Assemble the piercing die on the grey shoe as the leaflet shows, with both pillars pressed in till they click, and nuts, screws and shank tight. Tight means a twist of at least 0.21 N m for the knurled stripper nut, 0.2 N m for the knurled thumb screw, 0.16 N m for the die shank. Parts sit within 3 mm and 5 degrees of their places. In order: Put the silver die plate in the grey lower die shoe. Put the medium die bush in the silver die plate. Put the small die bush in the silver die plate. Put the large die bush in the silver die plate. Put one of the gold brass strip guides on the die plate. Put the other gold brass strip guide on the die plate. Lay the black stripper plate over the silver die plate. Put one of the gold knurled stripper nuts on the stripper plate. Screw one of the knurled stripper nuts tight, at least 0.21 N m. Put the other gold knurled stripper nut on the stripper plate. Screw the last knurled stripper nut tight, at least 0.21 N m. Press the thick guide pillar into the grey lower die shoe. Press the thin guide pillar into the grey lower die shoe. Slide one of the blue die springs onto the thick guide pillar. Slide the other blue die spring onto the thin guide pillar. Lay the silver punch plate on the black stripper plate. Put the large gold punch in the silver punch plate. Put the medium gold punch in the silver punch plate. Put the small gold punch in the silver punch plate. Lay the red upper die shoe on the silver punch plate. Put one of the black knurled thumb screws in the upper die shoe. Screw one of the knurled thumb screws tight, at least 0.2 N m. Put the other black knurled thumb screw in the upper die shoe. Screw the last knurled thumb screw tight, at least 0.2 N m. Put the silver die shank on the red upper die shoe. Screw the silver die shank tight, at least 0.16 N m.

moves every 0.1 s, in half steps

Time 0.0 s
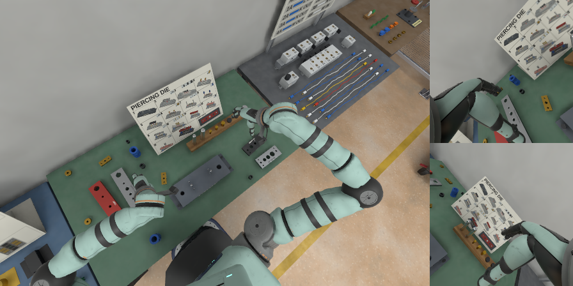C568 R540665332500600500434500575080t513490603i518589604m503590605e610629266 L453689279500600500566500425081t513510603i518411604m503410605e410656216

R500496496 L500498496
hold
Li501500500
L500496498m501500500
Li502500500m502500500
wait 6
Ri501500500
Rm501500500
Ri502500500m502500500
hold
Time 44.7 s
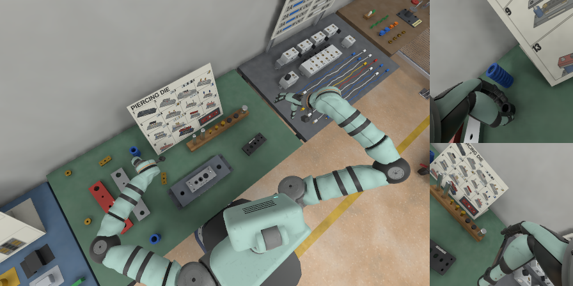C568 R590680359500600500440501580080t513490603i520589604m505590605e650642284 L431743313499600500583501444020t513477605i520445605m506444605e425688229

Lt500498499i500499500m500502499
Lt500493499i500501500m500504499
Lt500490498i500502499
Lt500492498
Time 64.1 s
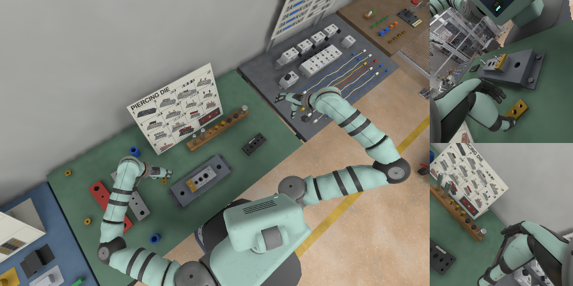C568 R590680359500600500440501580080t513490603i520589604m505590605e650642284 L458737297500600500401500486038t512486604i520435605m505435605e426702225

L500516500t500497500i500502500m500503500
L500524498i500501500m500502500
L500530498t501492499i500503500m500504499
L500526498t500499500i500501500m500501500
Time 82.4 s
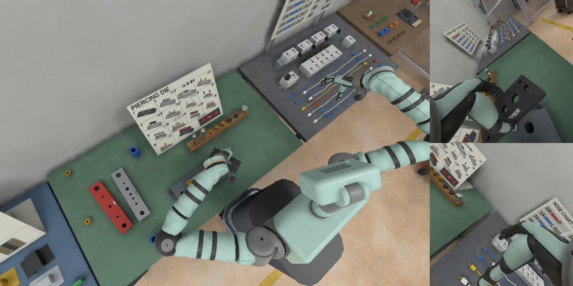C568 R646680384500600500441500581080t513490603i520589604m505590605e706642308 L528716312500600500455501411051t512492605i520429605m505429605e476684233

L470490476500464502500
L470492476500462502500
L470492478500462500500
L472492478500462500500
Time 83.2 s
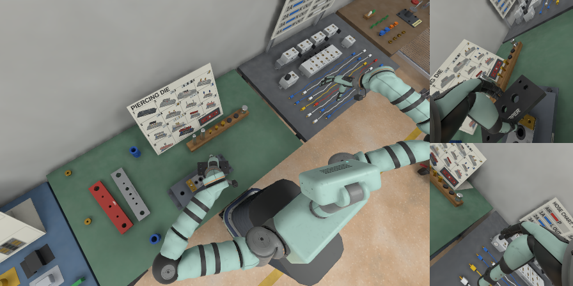C568 R646680384500600500441500581080t513490603i520589604m505590605e706642308 L515716303500600501511501401051t512492605i520429605m505428605e478676217

L470496478500462500500
L470498478498462502500
L472500478498462502500
L472502478500464500500
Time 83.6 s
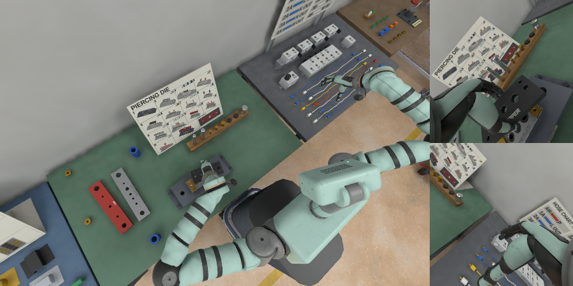C568 R646680384500600500441500581080t513490603i520589604m505590605e706642308 L508717298500600500540500408051t512492605i520429605m505428605e479673213

L474506478500466500500
L476510480500468502500
L484514486500478502500
L490512490500486500500
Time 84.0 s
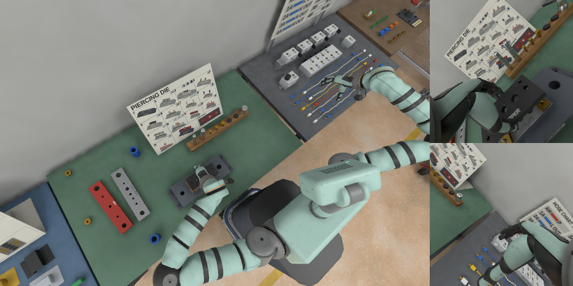C568 R646680383500600500441500581080t513490603i520589604m505590605e706642308 L503721295500600500557500418051t512492605i520429605m505428605e479673210

L496506494
hold
hold
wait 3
L504492498
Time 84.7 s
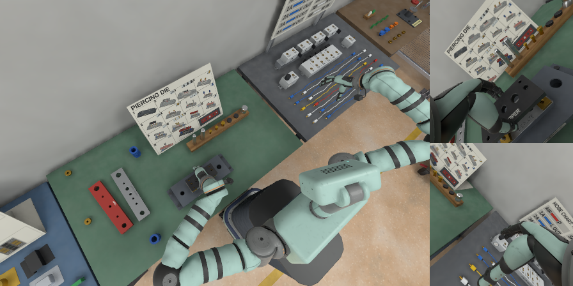C568 R646680383500600500441500581080t513490603i520589604m505590605e706642308 L503722295500600500559500419051t512492605i520429605m505428605e479673210

hold
hold
hold
L502496500500498500500
L500502500500496498500
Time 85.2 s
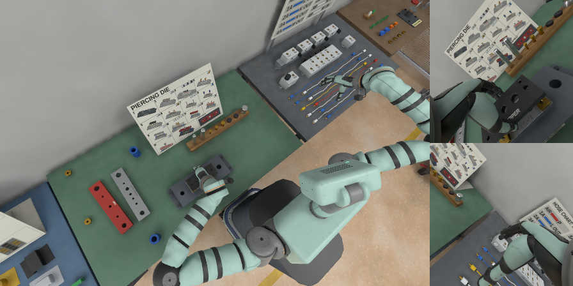C568 R646680383500600500441500581080t513490603i520589604m505590605e706642308 L503723295500600500560500420051t512492605i520429605m505428605e479674211

L500504500
L500506498
L502510498t505455485
L502514498
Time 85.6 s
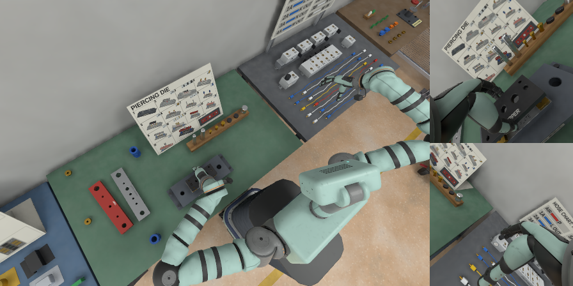C568 R646680383500600500441500581080t513490603i520589604m505590605e706642308 L503726295501600500560499420051t512492605i520429605m505428605e479675211

L502514498
L502512498
L502512498
L504510498
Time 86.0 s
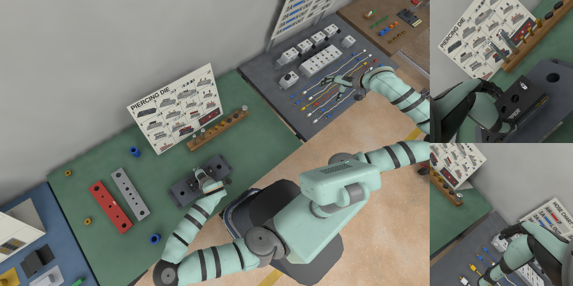C568 R646680383500600500441500581080t513490603i520589604m505590605e706642308 L503731295501600500560499420051t512493605i520429605m505428605e478678212

hold
L502498498
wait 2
L502500498t503476496i499513499m500512498
Lt501500500i500501500m500501500
Lt500501500i500499500m500499500
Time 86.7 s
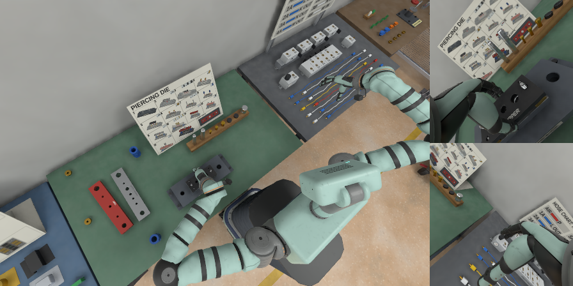C568 R647680383500600500441500581080t513490603i520589604m505590605e706642308 L503731295501600500560500420053t512494605i520428605m505428605e478678212

Lt500501500i500498500m500499500
L502498498t500501500i500498500m500498500
Lt500502500i500498500m500498500
Lt501509499i500492500m500492500
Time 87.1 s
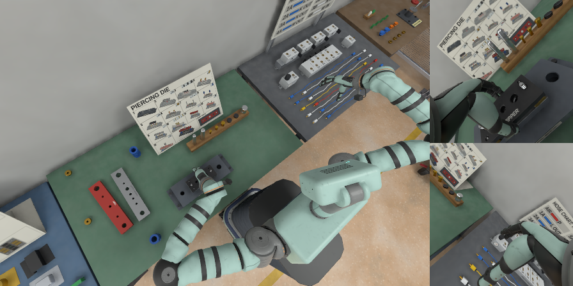C568 R647680383500600500441500581080t513490603i520589604m505590605e706642308 L503731295501600500560500420059t512497604i520425605m505425605e478678212

Lt501508499i500491500m500490500
Lt501504500i500495500m500494500
L500494498t500499500i500501500m500499500
L502480498i500503500m500503500
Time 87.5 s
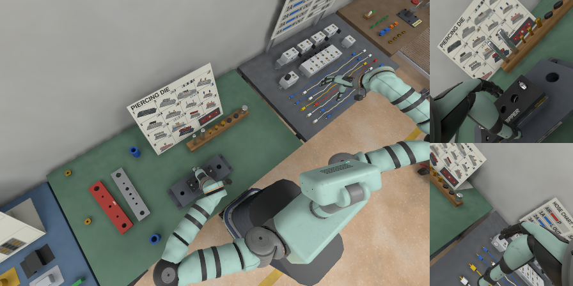C568 R647680384500600500441500581080t513490603i520589604m505590605e706642308 L503730295501600500560499420071t512502604i520419605m505418605e478678212

L502464498i500503500m500504500
L500456498
L500460498
L502476498
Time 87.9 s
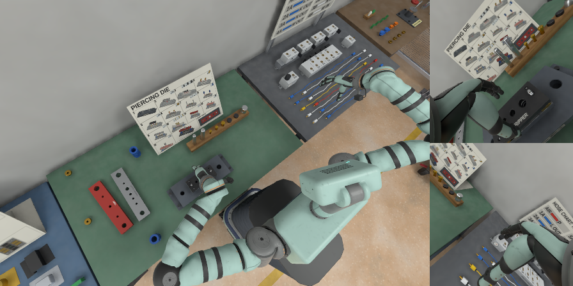C568 R647680383500600500441500581080t513490603i520589604m505590605e706642308 L503722295501600500560500420067t512501604i520421605m505421605e479674211

hold
hold
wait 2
L500496498 B500502500
B501508500
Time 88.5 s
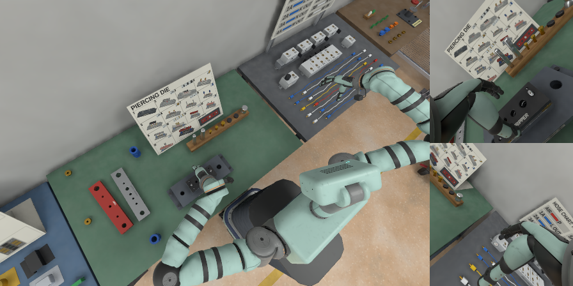C568 R647680383500600500441500581080t513490603i520589604m505590605e706642308 L503722295501600500560499420067t512501604i520422605m505421605e479674211

B502516500
B503525500
B504533500
B505541500
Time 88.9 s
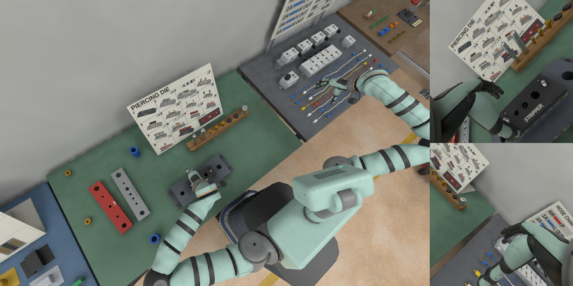C568 R638680378500600500441500581080t513490603i520589604m505590605e697642303 L494722290501600500560500420067t512501604i520422605m505421605e470674205

B505548500
B506554500
B507559500
B507562500
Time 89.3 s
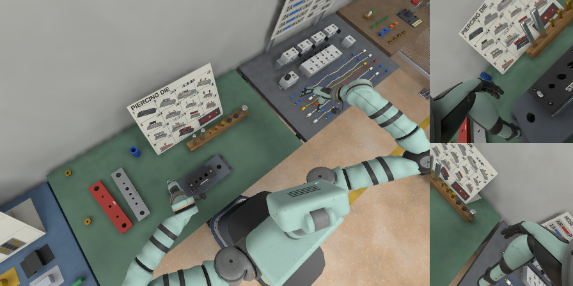C568 R617680367500600500441500581080t513490603i520589604m505590605e677642291 L474722278501600500560500420067t512501604i520422605m505421605e449674194

B507565500
B508568500
B508569500
B507569501
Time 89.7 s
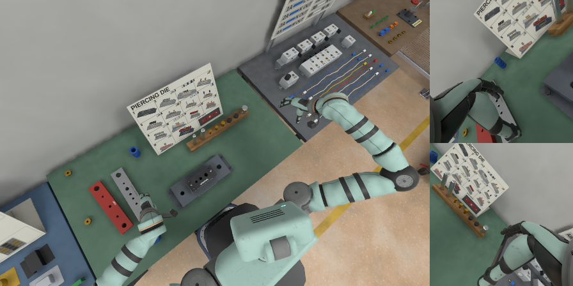C568 R591680352500600500441500581080t513490603i520589604m505590605e651642276 L448722264501600500560500420067t512501604i520422605m505421605e424674180

B507567501
B507564500
B507561500
B507556500
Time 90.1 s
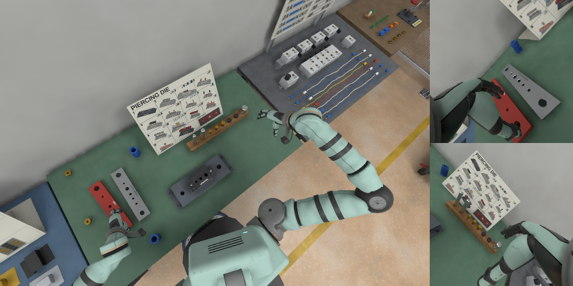C568 R566679337500600500441500581080t513490603i520589604m505590605e626642262 L422722249501600500560500420067t512501604i520422605m505421605e399674165

B506550500
B505543500
B504536500
B503529500
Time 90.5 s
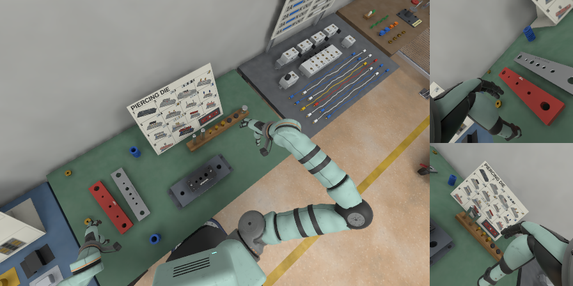C568 R548679327501600500441500581080t513490603i520589604m505590605e609642252 L405722239501600500560499420067t512501604i520422605m505421605e382674155

B502520500
B501511500
L506496502
hold
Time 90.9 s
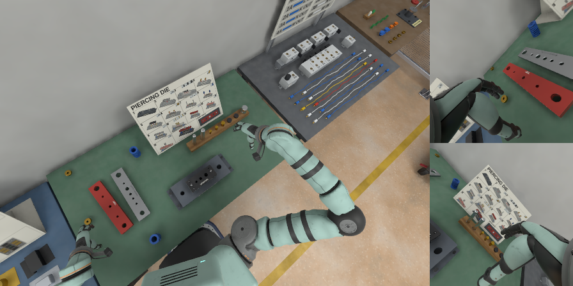C568 R543679324501600500441500581080t513490603i520589604m505590605e604642249 L400722236501600500560499420067t512501604i520422605m505421605e377674152

hold
hold
hold
L492484504t500496500i500502500m500502500
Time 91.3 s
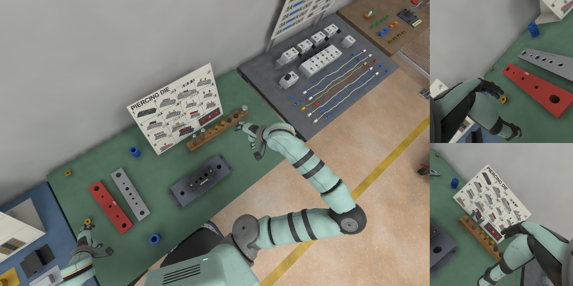C568 R544680325500600500441500581080t513490603i520589604m505590605e604642249 L401722236501600500560500420067t512501604i520422605m505421605e377674152

L486470516t500491500i500508500m500507500
L472468538t500492500i500512500m500512500
L455470560t501488500i500506500m500505499
L443478572t500498500i500501500m500501500
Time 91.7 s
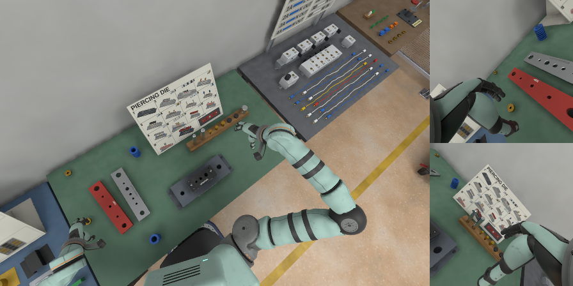C568 R544680325500600500441500581080t513490603i520589604m505590605e604642249 L394716245501600500560499420048t513492604i520431605m505430605e376674158

L437488575t500496500i500502500m500503500
L437494577t501486498i500509499m500509499
L437498577502502502500t500499500i500502500m500502500
L439502577t500494500i500503500m500503500
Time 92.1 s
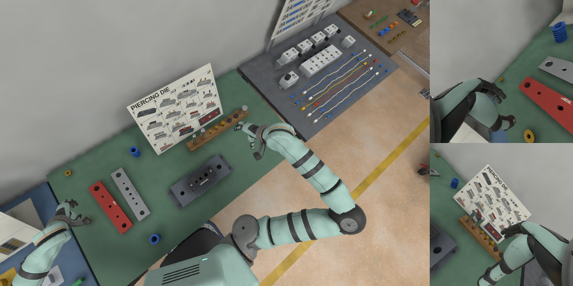C568 R544680325500600500441500581080t513490603i520589604m505590605e604642249 L380715262502600499560498420034t513482603i520436605m505435605e374679171

L437506577t499506501i500497501m500498501
L437510577
L439514577m500499500
L439520575t500502500
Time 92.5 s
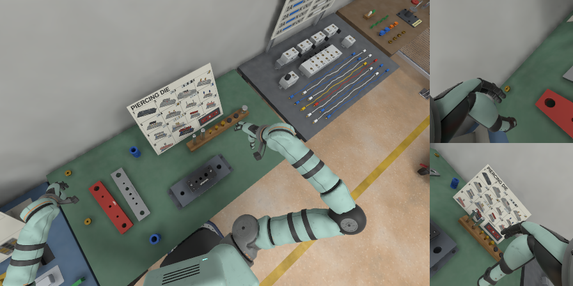C568 R544680325500600500441500581080t513490603i520589604m505590605e604642249 L366718279502600499559498420041t512487604i520433606m505434605e376685187

L439524573
L441530573
L443536572504500504500
L449548562
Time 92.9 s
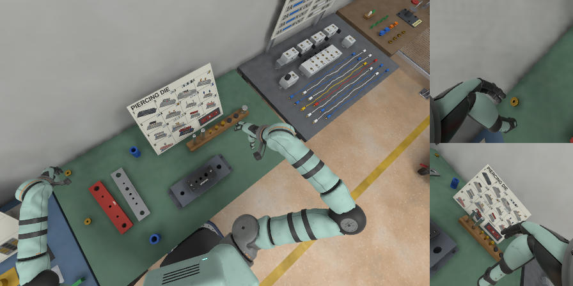C568 R544680325500600500441500581080t513490603i520589604m505590605e604642249 L353725296502600499559498419042t512488604i520433606m505433605e383689205

L460552550
L476548530502500504500
L490536512
L498518500
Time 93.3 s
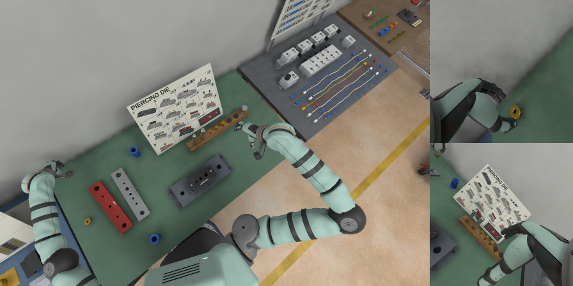C568 R544680325500600500441500581080t513490603i520589604m505590605e604642249 L347735303501600500559499419042t512488604i520433606m505433605e392692218

L500504496
hold
hold
hold
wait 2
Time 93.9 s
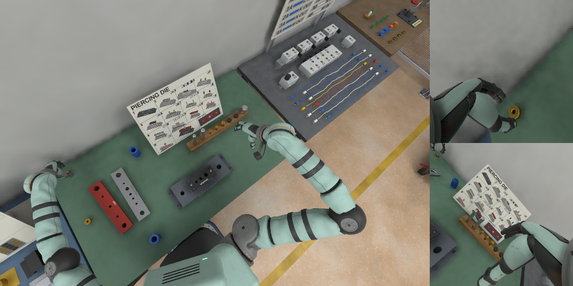C568 R544680325500600500441500581080t513490603i520589604m505590605e604642249 L347736304500600500559500419042t512488604i520433606m505433605e392693218

L500496494
hold
hold
hold
L502504496
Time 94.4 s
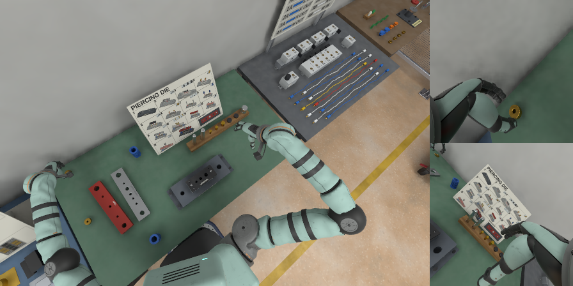C568 R544680325500600500441500581080t513490603i520589604m505590605e604642249 L347736303500600500559500419042t512488604i520433606m505433605e392693217

L502514494t500497500i500503499m500503500
L502524494i500502500m500501500
L502528496t501492499i500504499m500503499
L502524496t500499500i500501500m500501500
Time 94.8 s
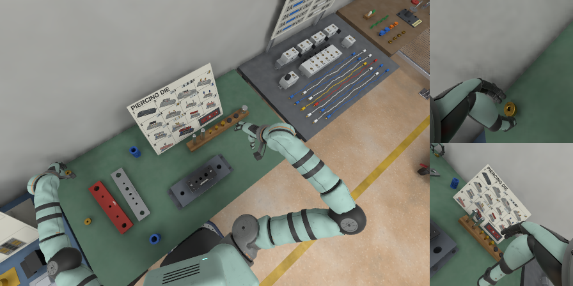C568 R544680325500600500441500581080t513490603i520589604m505590605e604642249 L347742303500600500559500419037t513485604i520436605m505435605e393696218

L502516496500500502500t500496500i500502500m500503500
Lt500501500m500501500
Lt500498500
Lt500501500
Lt500496500i500505500m500504500
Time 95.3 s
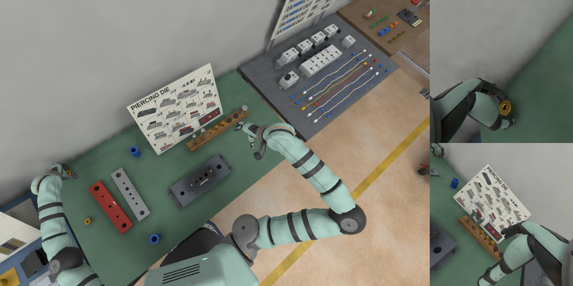C568 R544680325500600500441500581080t513490603i520589604m505590605e604642249 L347744303499600500559500419033t513482604i520438605m505437605e393697218

hold
Li500505500
Lt500497500i500505500m500504500
Lt500497501i500501500m500504501
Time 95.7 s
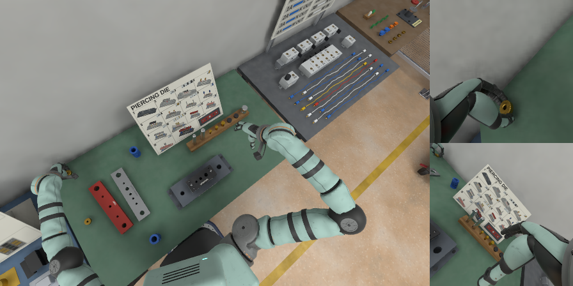C568 R544680325500600500441500581080t513490603i520589604m505590605e604642249 L347744303499600500559500419025t513479604i520442606m505442605e393697218

Lt500501500
Lt500499500i500502500m500499500
Lt500495499i500505499m500501499
Lt501491498i499506499m500503498
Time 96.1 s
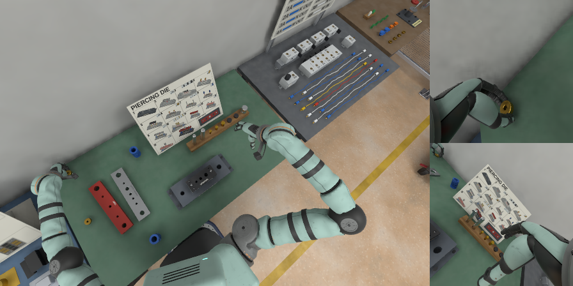C568 R544680325500600500441500581080t513490603i520589604m505590605e604642249 L347744303499600500559500419024t513480605i520443606m505443605e393697218

hold
Lt501491498i499505499
hold
Li500506498m500503499
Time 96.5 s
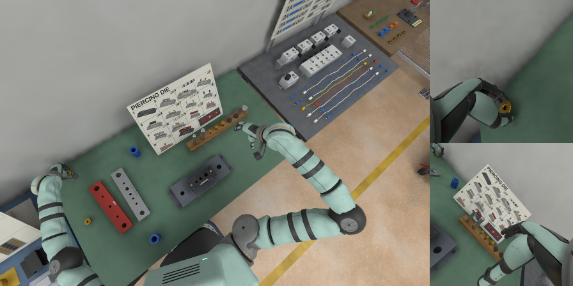C568 R544680325500600500441500581080t513490603i520589604m505590605e604642249 L347744303499600500559500419022t513478604i520444606m505444605e393697218

hold
hold
L502484496t501491498
L504468494
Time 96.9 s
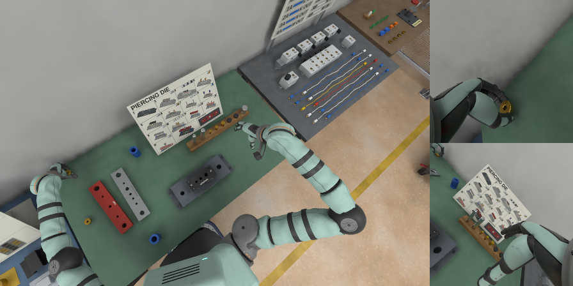C568 R544680325500600500441500581080t513490603i520589604m505590605e604642249 L347742303499600500559500419022t513478604i521444605m505444605e393696218

L512450494500502500500t501490498m500504499
L524436492500506500500
L546428490500510500500e474472470
L566430489500514498500t501489497i498507499
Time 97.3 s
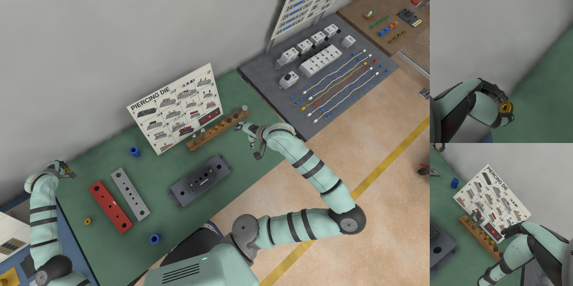C568 R544680325500600500441500581080t513490603i520589604m505590605e604642249 L354729302499600500555501416022t513478605i521444605m505444605e388692212

L578438485500516498500
L584446485500518498500
L590454487500518498500i499507498
L594462487498520498500
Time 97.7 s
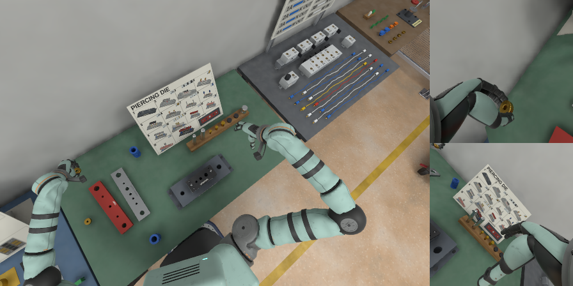C568 R544680325500600500441500581080t513490603i520589604m505590605e604642249 L373718300499600501543501410021t513478604i520444606m505444605e384688205

L596468487498520498500
L598472487500520498500
L598478485500522498500
L598482485498522498500
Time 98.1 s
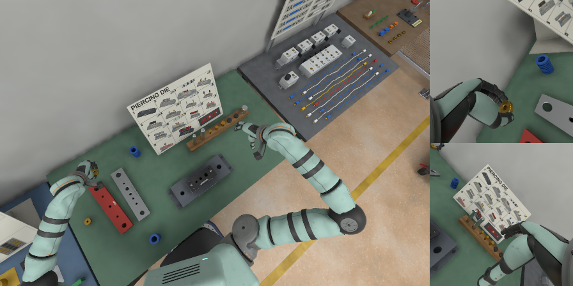C568 R544680325500600500441500581080t513490603i520589604m505590605e604642249 L394714297499600501529501404021t513478604i520444606m505444605e383686204

L600488485498522498500
L598496487500520498500
L588506489500518498500
L574512489498516498500
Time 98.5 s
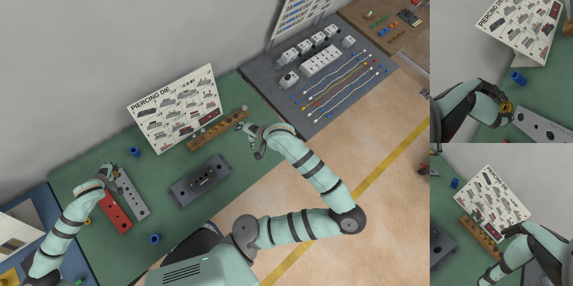C568 R544680325500600500441500581080t513490603i520589604m505590605e604642249 L414714295499600500515501401021t513478604i520444606m505444605e384686206

L548518490498512498500
L526518494500506500500
L510512496
hold
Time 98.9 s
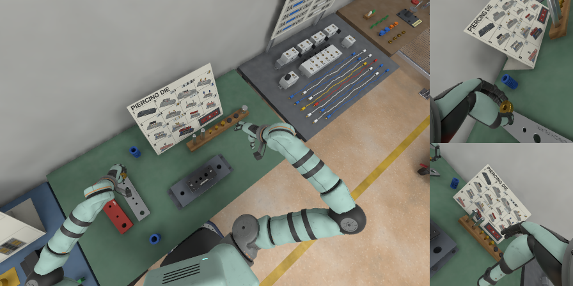C568 R544680325500600500441500581080t513490603i520589604m505590605e604642249 L419718295499600500511500401021t513478604i520444606m505444605e385688208

L500498496500500498500
hold
L500494498
R500488496e500492504 L500488498e502486500
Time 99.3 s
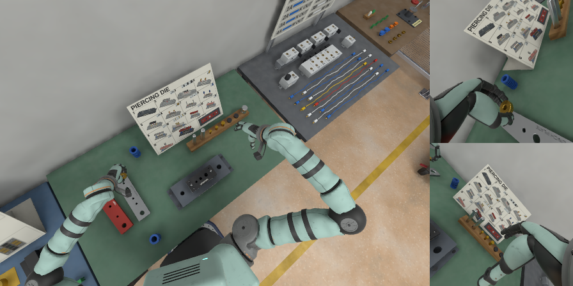C568 R544680325500600500441500581080t513490603i520589604m505590605e604642249 L420717295500600500511500401021t513478604i520444606m505444605e385688208

R502476494e504482504 L500476496e506472496
R502464492502500500500e508470506 L500462494502500502500e510462492
R502456492e508460508 L502454494e514456492
R502448494e506454510 L500446496e514450494
